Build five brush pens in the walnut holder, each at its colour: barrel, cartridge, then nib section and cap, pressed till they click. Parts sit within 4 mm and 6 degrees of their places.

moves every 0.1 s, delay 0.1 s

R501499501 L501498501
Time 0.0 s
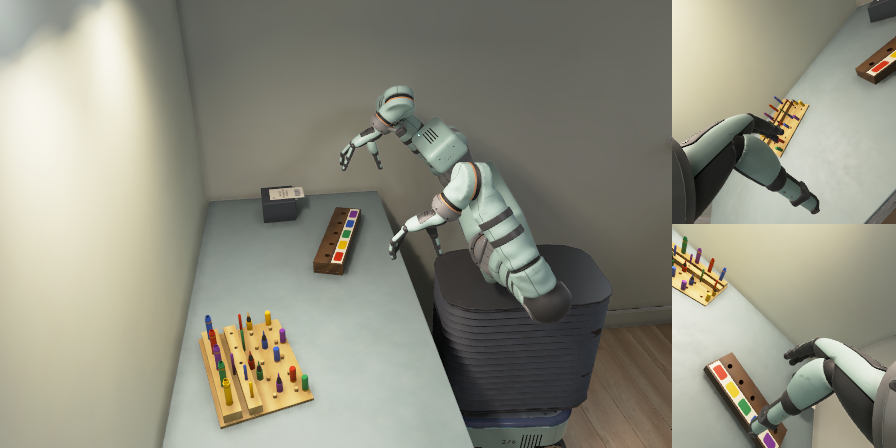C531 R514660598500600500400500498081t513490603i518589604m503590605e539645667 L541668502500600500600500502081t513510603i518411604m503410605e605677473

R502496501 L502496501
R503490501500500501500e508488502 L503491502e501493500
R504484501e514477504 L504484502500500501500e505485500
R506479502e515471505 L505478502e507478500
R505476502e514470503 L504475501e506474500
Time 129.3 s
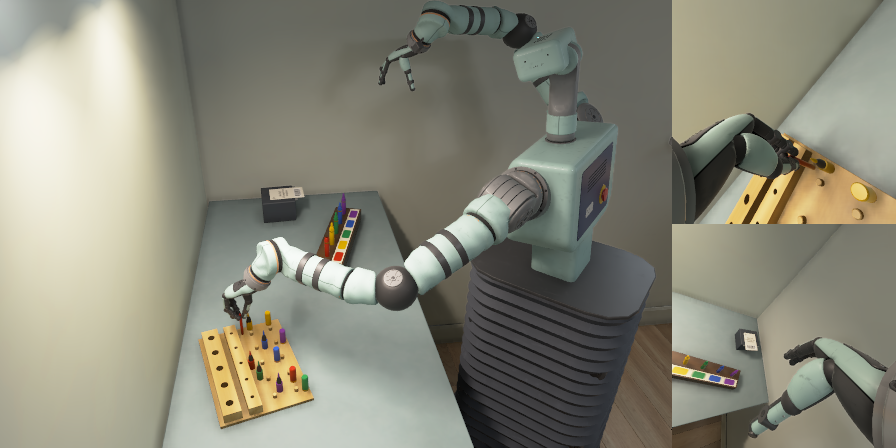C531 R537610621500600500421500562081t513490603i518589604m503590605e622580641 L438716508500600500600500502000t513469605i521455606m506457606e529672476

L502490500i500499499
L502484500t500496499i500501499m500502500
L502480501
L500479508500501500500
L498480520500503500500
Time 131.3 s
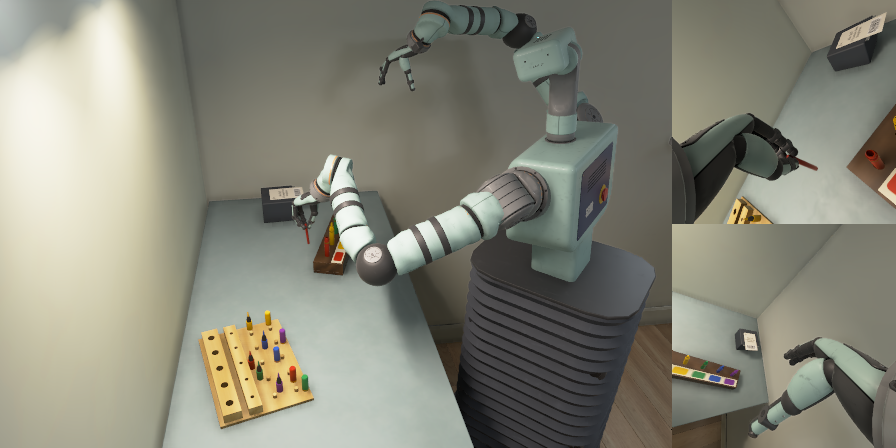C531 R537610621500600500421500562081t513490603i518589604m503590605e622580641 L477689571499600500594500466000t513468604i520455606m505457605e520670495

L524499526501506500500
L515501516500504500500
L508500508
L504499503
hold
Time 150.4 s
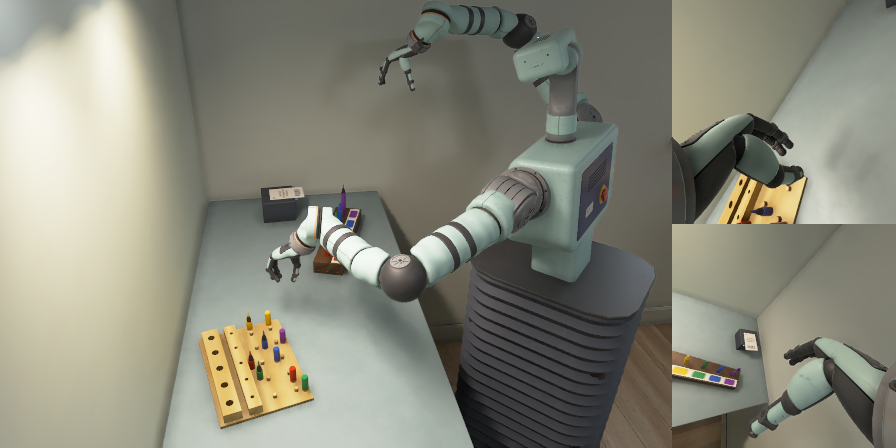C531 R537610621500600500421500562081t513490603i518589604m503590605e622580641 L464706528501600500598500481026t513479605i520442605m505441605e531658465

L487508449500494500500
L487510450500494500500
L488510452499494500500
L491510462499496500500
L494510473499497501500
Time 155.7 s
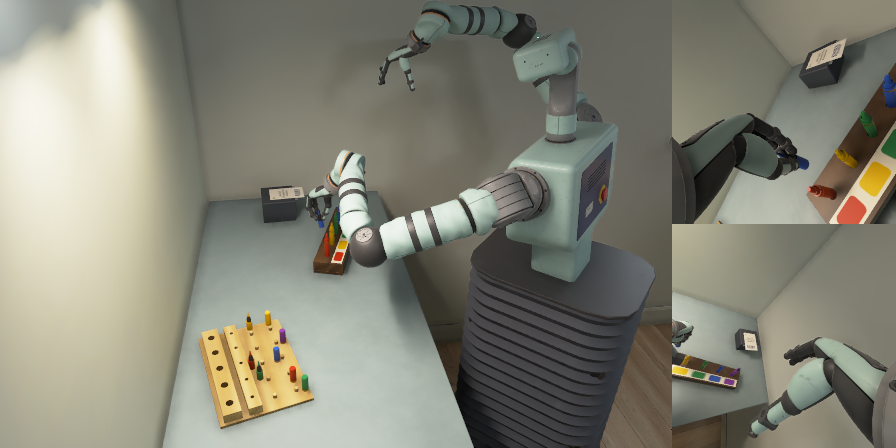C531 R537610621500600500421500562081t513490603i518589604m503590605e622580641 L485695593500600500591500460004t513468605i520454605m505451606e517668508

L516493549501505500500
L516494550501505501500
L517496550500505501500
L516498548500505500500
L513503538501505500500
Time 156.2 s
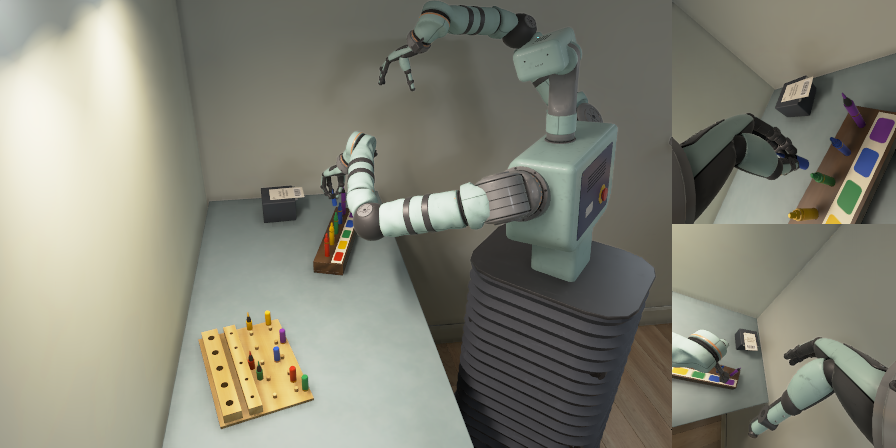C531 R537610621500600500421500562081t513490603i518589604m503590605e622580641 L494692620500600499587499451004t513468605i520454605m505451606e519666534

L509507525
L505505512501502501500
L502501503t500495499
L501500500t500496499
L501500500
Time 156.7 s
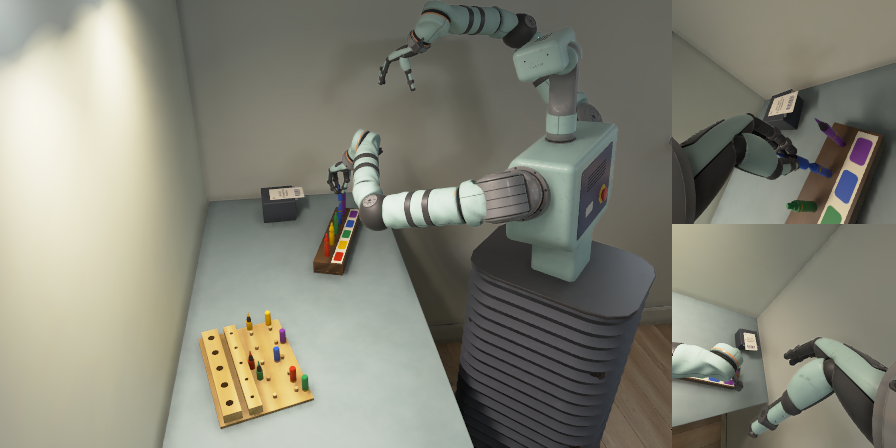C531 R538610621500600500421500562081t513490603i518589604m503590605e622580641 L498695630500600500585500447004t513469605i520454605m505451606e523666544

hold
L501498500
hold
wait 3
L501499499
L501499498
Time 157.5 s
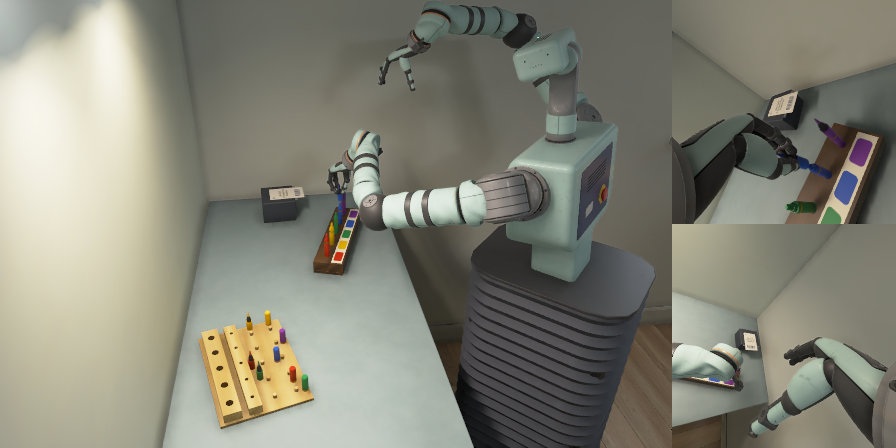C531 R537610621500600500421500562081t513490603i518589604m503590605e622580641 L498695630500600500585500447004t513469605i520454605m505451606e523666544

hold
hold
hold
L503501501498500505500
L504505501496500510500
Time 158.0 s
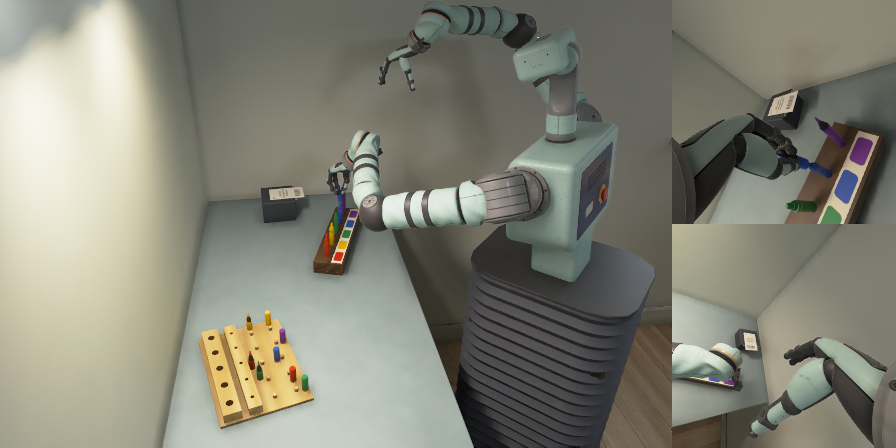C531 R537610621500600500421500562081t513490603i518589604m503590605e622580641 L498695630500600500585500447004t513469605i520454605m505451606e523666544

L504507501497500508500
L502508500
L501507499
L501505499
L501504499
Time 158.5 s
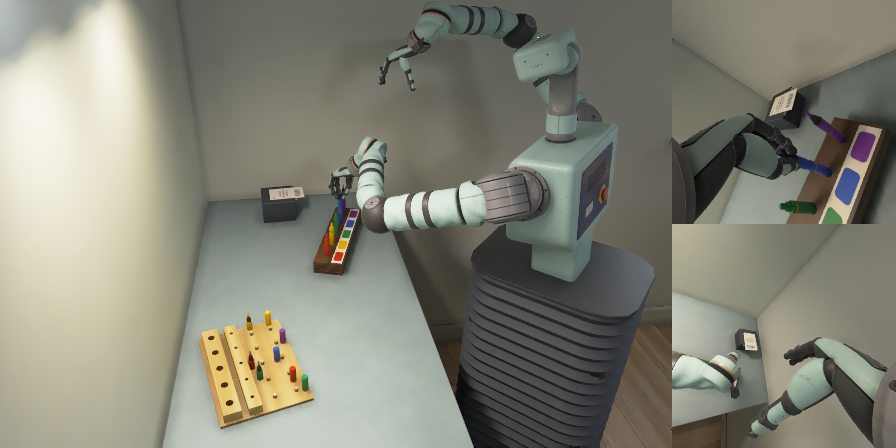C531 R538610621500600500421500562081t513490603i518589604m503590605e622580641 L498700630490599496585507447004t513469605i520454605m505451606e524669545

L501503499
L501501500
hold
hold
hold
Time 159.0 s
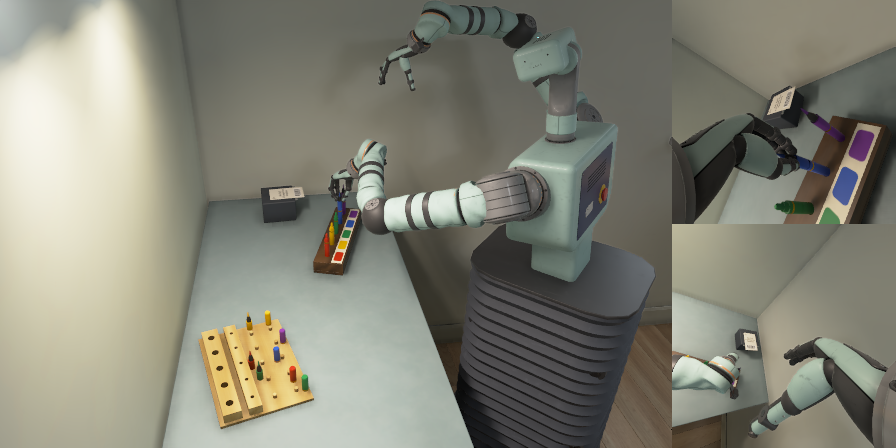C531 R538610621500600500421500562081t513490603i518589604m503590605e622580641 L498702630490599496585507447004t513469605i520454605m505451606e524669545

hold
hold
L502501499t499494498m500506497
L502504499t500492498m500507497
L501504500
L501505500t500491497i499503499
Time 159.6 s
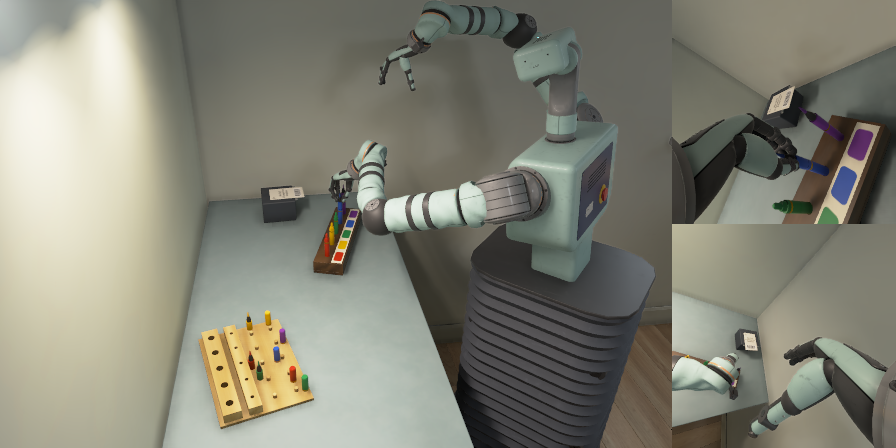C531 R538610621500600500421500562081t513490603i518589604m503590605e622580641 L498703630490599497585507447004t512469605i520454605m506451606e524670544

L501506499t500490497
L500508499m499508496
L500510499t501490497
L500511499t502489496i499504498m499507497
hold
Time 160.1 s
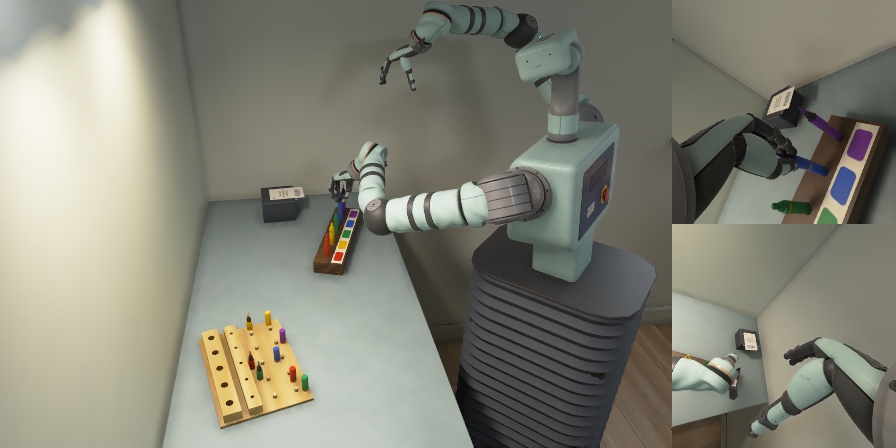C531 R538610621500600500421500562081t513490603i518589604m503590605e622580641 L498703630489599497585508447003t512468605i520454605m505451606e525670545

hold
hold
L500506499t502492498i500503500m500506499
L501503499t501497500i500501500m500502500
L500502499t500501500i500499500m500499500
L500500499t500502500
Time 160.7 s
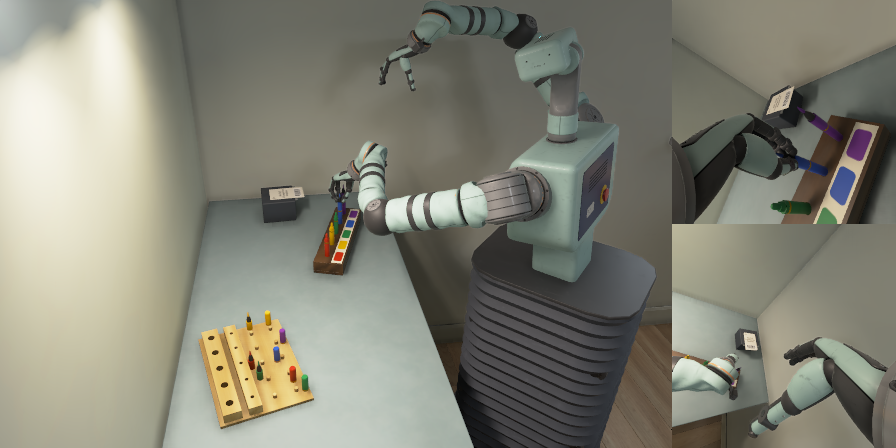C531 R538610621500600500421500562081t513490603i518589604m503590605e622581641 L498703630489599497584507447004t512468605i520454605m505450606e525670545

L501499499t500502500i500498500m500498500
L501497499t500503500i500497500m500497500
L501492499t500507500i500493500m500494500
L502485499t501510500i500489500m500492500
L502478499t501508500m500495500
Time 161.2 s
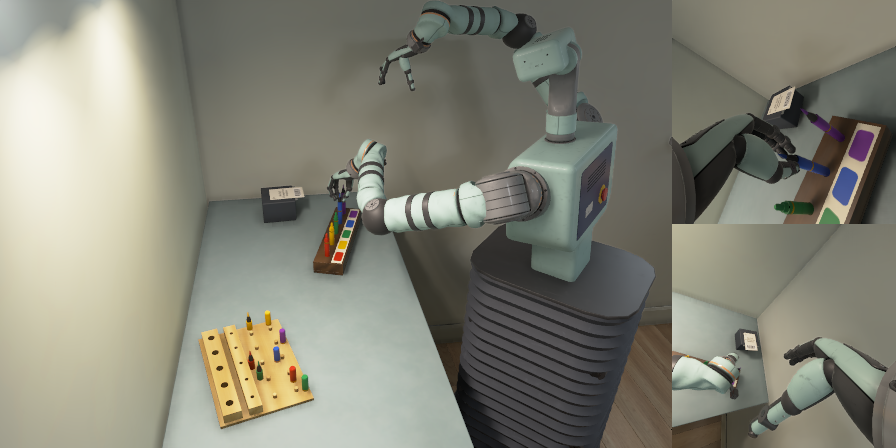C531 R537610621500600500421500562081t513490603i518589604m503590605e622580641 L498701630490599497585507447014t511473604i520449605m505445605e524670545

L501476497500499500500i500495501m500498500
L497482484500497500500e493493490
L493490470500495500500
L490496458500494499500
L488499450501493499500
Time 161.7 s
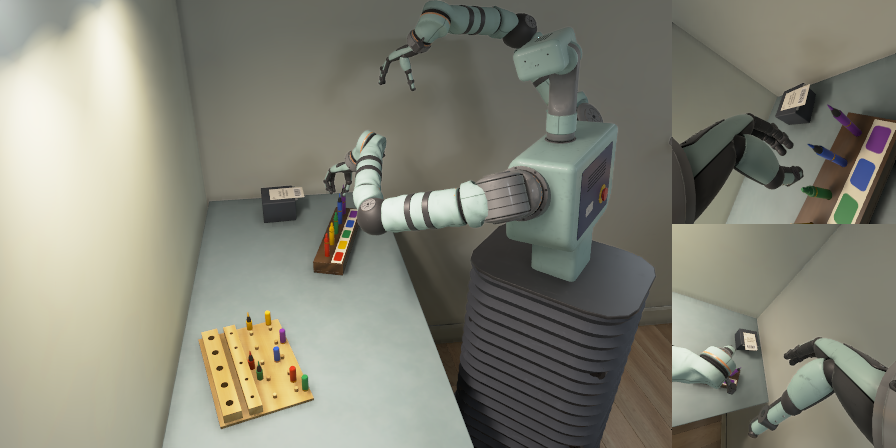C531 R538610621500600500421500562081t513490603i518589604m503590605e622580641 L496693621490599496587507452026t512480604i520442606m505441605e521667540

L488501447501492499500
L488503448500492499500
L488504449500492499500
L489504449500492499500
L488504448500492499500
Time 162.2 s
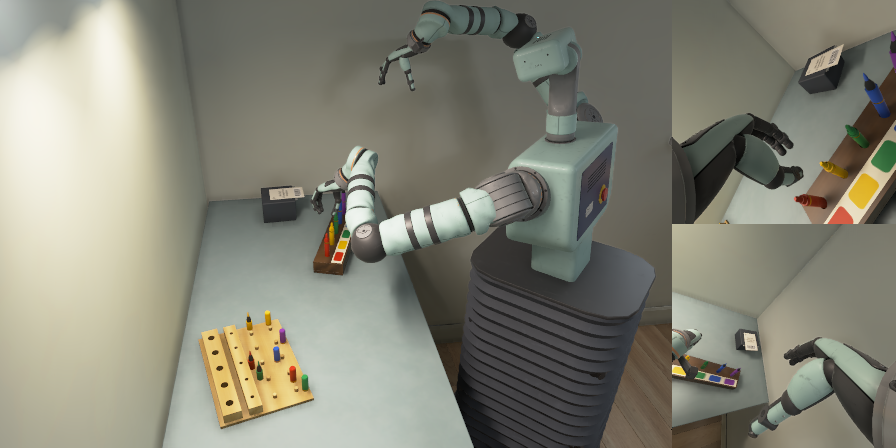C531 R537610621500600500421500562081t513490603i518589604m503590605e622580641 L488695593492600497593506465026t512480604i520442606m505441605e517670516

L488504448500492499500
L488504449500492499500
L488504450500492499500e508489459
L489504450500492499500
L489504449500492500500
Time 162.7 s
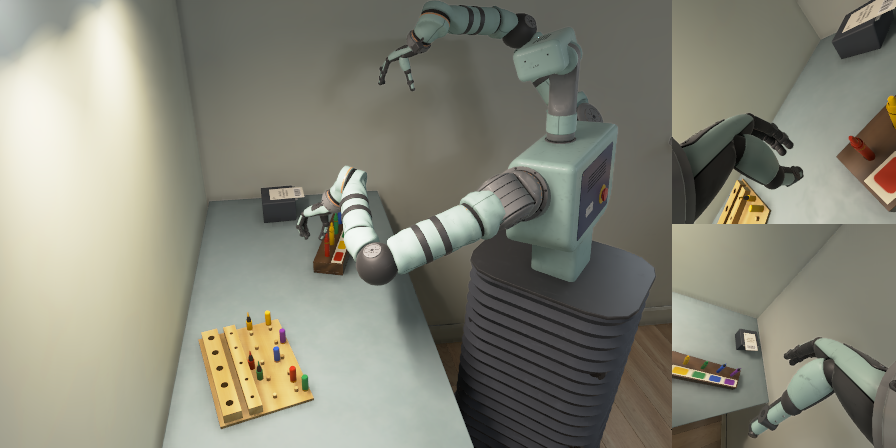C531 R537610621500600500421500562081t513490603i518589604m503590605e622580641 L480698565495600497598505479026t512480604i520442606m505441605e520667491

L489505449500492500500
L488505450500492499500
L488505450500492499500
L489505450500492499500
L489505450500493500500
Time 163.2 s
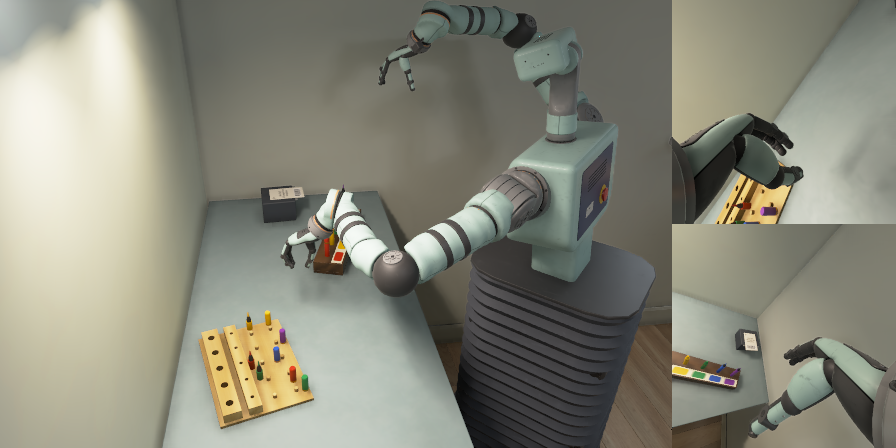C531 R537610621500600500421500562081t513490603i518589604m503590605e622580641 L472701537497600498600503494026t512480604i520442606m505441605e528658470

L489505449500493500500
L489506449500492499500
L488506449500492499500
L488506450500492500500
L489506450501492500500
